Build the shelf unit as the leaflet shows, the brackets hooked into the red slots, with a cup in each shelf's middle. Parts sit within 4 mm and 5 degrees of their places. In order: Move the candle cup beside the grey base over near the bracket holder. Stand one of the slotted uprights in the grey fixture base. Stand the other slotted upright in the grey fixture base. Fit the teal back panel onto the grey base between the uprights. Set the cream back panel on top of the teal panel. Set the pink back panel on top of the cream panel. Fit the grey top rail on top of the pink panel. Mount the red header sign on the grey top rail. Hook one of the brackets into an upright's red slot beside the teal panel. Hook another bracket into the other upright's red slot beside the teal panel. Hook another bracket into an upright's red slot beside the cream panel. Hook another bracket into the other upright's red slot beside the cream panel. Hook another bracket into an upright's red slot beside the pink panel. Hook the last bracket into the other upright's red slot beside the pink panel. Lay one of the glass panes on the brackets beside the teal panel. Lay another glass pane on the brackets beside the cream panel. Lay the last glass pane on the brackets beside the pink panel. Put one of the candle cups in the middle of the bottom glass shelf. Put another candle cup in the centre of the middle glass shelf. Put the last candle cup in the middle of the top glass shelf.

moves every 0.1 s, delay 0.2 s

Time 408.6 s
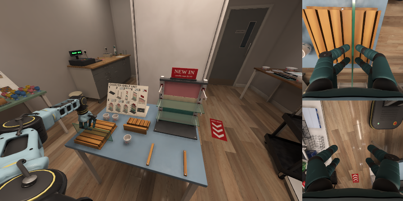C532 R629605205500600500412500548068t519458631i519542631m481542631r481458631e583564145 L392638383500600499475499403012t519514631i519486631m481486631r481514631e400566309 E528532

hold
Lt500496500i500505500m500505500r500495500
hold
Lt500496500i500505500m500505500r500495500
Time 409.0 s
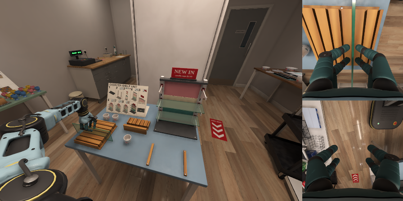C532 R629605205500600500412500548068t519458631i519542631m481542631r481458631e583564145 L392641383500600500475500403012t519514631i519486631m481486631r481514631e401567310 E528532

Lt500496500i500505500m500505500r500495500
Lt500496500i500505500m500503500r500495500
Lt500497499i500506498m500506498r500494498
Lt500489494i500518490m500519490r500482490
Lt500482489i500529480m500530480r500471480
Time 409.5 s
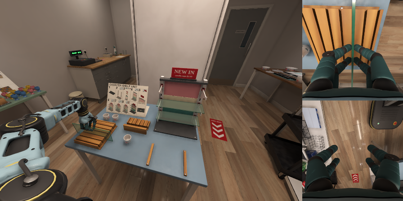C532 R629605205500600500412500548068t519458631i519542631m481542631r481458631e583564145 L392640383500600500475500403002t519509631i519491632m481491632r481509632e401567310 E528532

Lt500480487i500532477m500533477r500468477
L500493499t500481488i500531478m500532478r500469478
L500485499t500481489
L500470499i500530479
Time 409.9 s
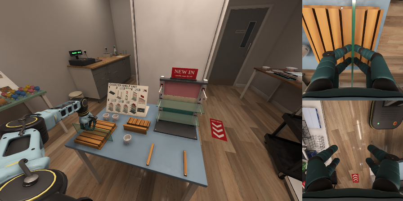C532 R629605205500600500412500548068t519458631i519542631m481542631r481458631e584564145 L392641383500600500475500403000t519508629i519493631m481493631r481507631e401567310 E528532

L501457498
L501444498
L503439498
L513440500503501500500
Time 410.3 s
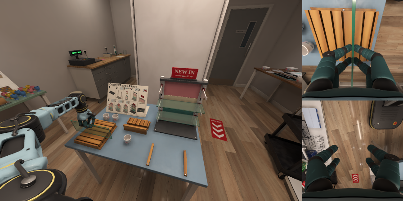C532 R629605205500600500412500548068t519458631i519542631m481542631r481458631e584564145 L393632383500600500475500403000t519508629i519493631m481493631r481507631e399565308 E528532

L527445501505502500500
L541450501508503500500
L550454499510503499500
L556457497512503499500
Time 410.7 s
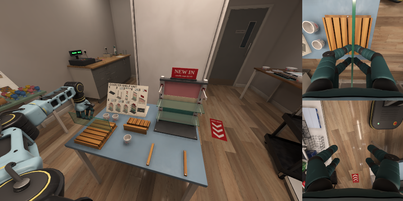C532 R629605205500600500412500548068t519458631i519542631m481542631r481458631e584564145 L398613384500600503474503404000t519508629i519493631m481493631r481507631e397561306 E528532

L558460495514502498500
L560462492514502498500
L560464490514502497500
L561465489515501497500
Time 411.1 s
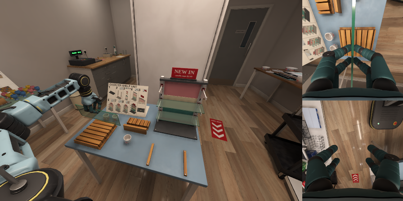C532 R629605205500600500412500548068t519458631i519542631m481542631r481458631e584564145 L415599384500598517471517406000t519508629i519493631m481493631r481507631e394558302 E528532

L562466488515501497500
L562467487516501496500
L562469486516501496500
L563470486516501495500
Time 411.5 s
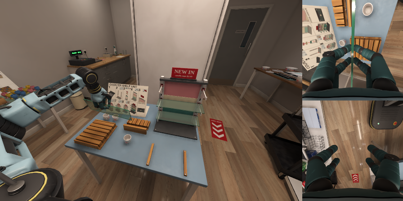C532 R629605205500600500412500548068t519458631i519542631m481542631r481458631e584564145 L435588381503594533471533410000t519508629i519493631m481493631r481507631e393556300 E528532

L564471485516501495500
L563471485517501495500e514502518
L563473484518501495500
L563474484519500494500t500482491
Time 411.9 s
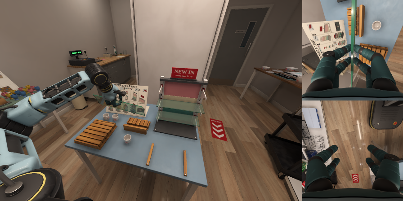C532 R629605205500600500412500548068t519458631i519542631m481542631r481458631e583564145 L456579377507586550472550418000t519508629i519493631m481493631r481507631e395557304 E528532

Re501499500 L563476483519500494500e524499527
L564476483519500494500e529497529
L564477483520501494500e534497531
L564479483521501493500
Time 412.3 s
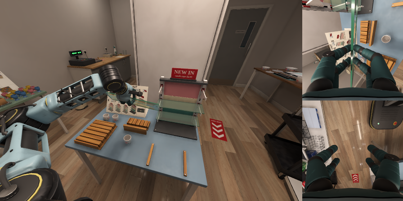C532 R629605205500600500412500548068t519458631i519542631m481542631r481458631e583564145 L477571372511574567475567430000t519508630i519493631m481492631r481507630e402559312 E528532

L564482483522501492500
L563485483522501492500
L561488483523501492500
L559491484523501492500e551505522
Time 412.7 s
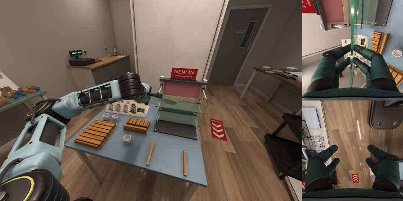C532 R629605205500600500412500548068t519458631i519542631m481542631r481458631e583563145 L498564367516555582481583448000t519508630i519493631m481492631r481507630e414558322 E528532

Re501501501 L556494485524502491500e550506517
L553498487523502491500e547507513
Re501500500 L551504489523502491500e545512509
L549511491523502492500e546515506
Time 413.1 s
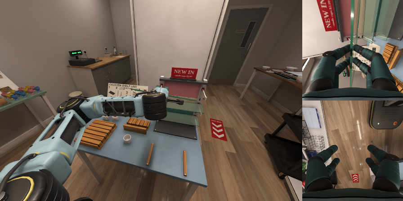C532 R629605205500600500412500548068t519458631i519542631m481542631r481458631e583563145 L518561363521531593489595471000t519508630i519493631m481492631r481507630e432560330 E528532

L546517493523502492500e543516503
L539522495520502493500i500531478m500533476r500470479
L531523496515502494500
L519516498509501497500
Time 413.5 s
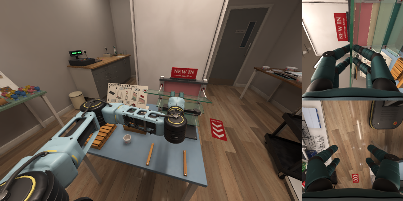C532 R629605205500600500412500548068t519458631i519542631m481542631r481458631e583563145 L534564360524505597498600496000t519508630i519493631m481492631r481507630e447564332 E528532

hold
L501502500
hold
hold
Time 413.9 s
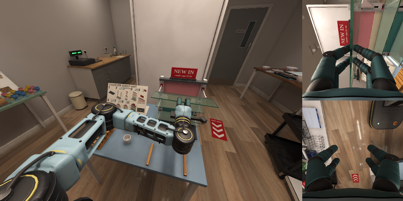C532 R629605205500600500412500548068t519458631i519542631m481542631r481458631e582563145 L541569360525494597501600506000t519508630i519493631m481492631r481507630e455568332 E528532

hold
L499499500501500499500
hold
L500497506
L501496513501500498500
L504495524501499497500
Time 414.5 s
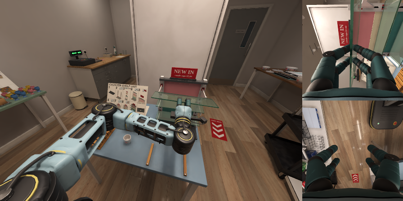C532 R629605205500600500412500548068t519458631i519542631m481542631r481458631e583563145 L541569360525494597502600506000t519508630i519493631m481492631r481507630e455568332 E528532

L506495533e502497500
L508496539e504496500
L509497542e504496500
L509498544e506497500
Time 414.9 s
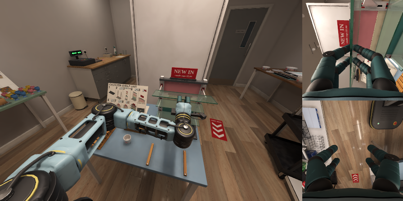C532 R629605205500600500412500548068t519458631i519542631m481542631r481458631e583563145 L543568367524493597504600506000t519508630i519493631m481492631r481507630e455568332 E528532

L509498544e507497500
L509499542e509496500
L508500539
L506503530
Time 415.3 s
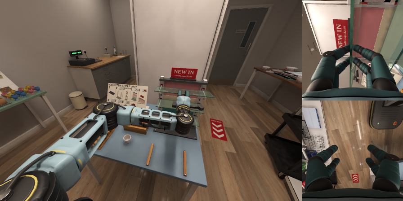C532 R629605205500600500412500548068t519458631i519542631m481542631r481458631e582563145 L547568381524493597504600507000t519508630i519493631m481492631r481507630e457567332 E528532

L503506520
L501508510
L499509504
L498508501
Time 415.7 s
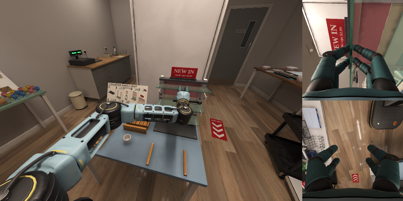C532 R629604205500600500412500548068t519458631i519542631m481542631r481458631e582563145 L550568392524493597504600507000t519508630i519493631m481492631r481507630e460566332 E528532

L498508500
L499509500
L499509500
hold
